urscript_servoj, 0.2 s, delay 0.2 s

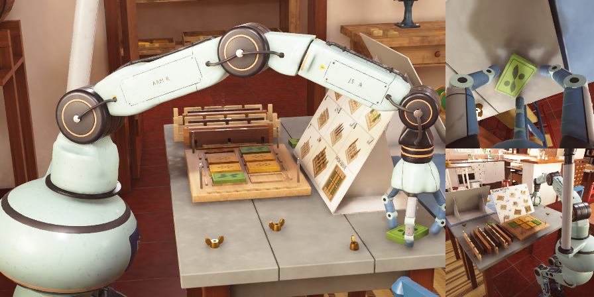R joints 23 51 51 5 67 32, 594 -256 19, 0 0 -100, 55 -83 0, 76, tips 0 -46 147, 39 23 147, -40 24 147. Torso joints 159. Base. Camera 108 -1503 622, 9 95 -31, 99 -10 -3
servoj([0.3986, 0.8969, 0.8894, 0.0875, 1.1742, 0.5611])
rq_move(118)
set_thumb([0.000, -0.046, 0.147])
set_index([0.039, 0.023, 0.147])
set_middle([-0.040, 0.024, 0.147])
set_torso([0.159])
set_base([0.000, 0.000, 0.0000])

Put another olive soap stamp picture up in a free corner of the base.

servoj([0.3984, 0.8977, 0.8928, 0.0878, 1.1691, 0.5610])
rq_move(165)
set_thumb([0.000, -0.037, 0.147])
set_index([0.033, 0.018, 0.147])
set_middle([-0.032, 0.018, 0.147])
